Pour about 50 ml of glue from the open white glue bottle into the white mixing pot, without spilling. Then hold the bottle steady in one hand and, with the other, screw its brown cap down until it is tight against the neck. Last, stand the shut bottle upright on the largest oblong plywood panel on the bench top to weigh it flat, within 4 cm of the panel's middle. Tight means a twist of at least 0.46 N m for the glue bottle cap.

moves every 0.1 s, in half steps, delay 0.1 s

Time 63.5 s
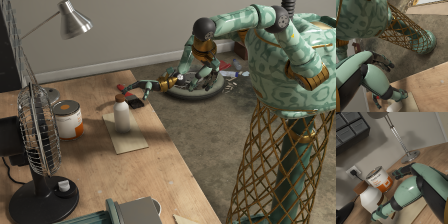C533 R464690570446515417416500555081t513489603i518590604m504590605e533652627 L520636488457590498433467433056t513495604i518426605m503427605e571590496

done
